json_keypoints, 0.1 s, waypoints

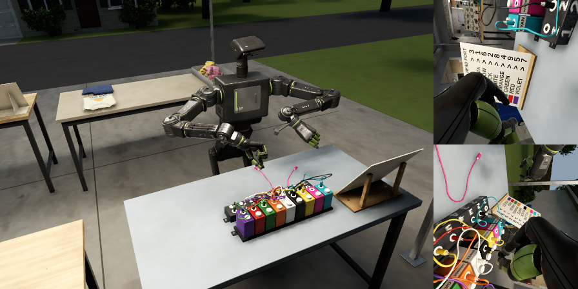R 564 -139 218, 67 19 -71, -27 96 0, 0, tips 14 38 123, 18 49 125, 6 44 68, -10 41 61, -21 40 55. L 445 226 180, 10 70 -71, -99 13 -1, 13, tips 15 -27 124, 16 -66 126, 7 -44 74, -10 -40 66, -21 -39 59. Base. Camera 1524 -659 935, -83 27 -49, 33 94 -4
{"right": {"points": [482.6, -161.7, 303.8, 566.2, -148.6, 218.1, 560.9, -129.3, 218.2], "thumb": [14.5, 37.5, 123.2], "index": [18.3, 48.8, 124.8], "middle": [5.9, 43.9, 67.9], "ring": [-9.7, 41.4, 61.0], "little": [-21.1, 40.1, 55.1]}, "left": {"points": [433.6, 141.7, 265.6, 428.7, 227.7, 180.4, 461.5, 223.5, 180.6], "thumb": [15.0, -27.1, 124.2], "index": [15.5, -66.5, 125.5], "middle": [6.7, -43.7, 74.0], "ring": [-9.6, -40.1, 66.0], "little": [-21.1, -38.8, 59.5]}, "base": [0.0, 0.0, 0.000]}

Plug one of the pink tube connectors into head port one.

{"right": {"points": [483.1, -162.2, 303.7, 566.4, -148.4, 217.8, 560.9, -129.2, 217.9], "thumb": [14.6, 42.0, 122.5], "index": [17.8, 50.1, 124.7], "middle": [5.9, 43.9, 69.2], "ring": [-9.9, 41.3, 62.7], "little": [-21.5, 40.3, 55.8]}, "left": {"points": [436.5, 125.8, 245.6, 412.6, 208.5, 160.4, 445.5, 211.5, 160.5], "thumb": [15.0, -27.7, 124.2], "index": [15.4, -66.7, 125.5], "middle": [6.6, -43.9, 73.6], "ring": [-9.6, -40.2, 66.0], "little": [-20.9, -38.7, 59.5]}, "base": [0.1, -0.1, 0.000]}
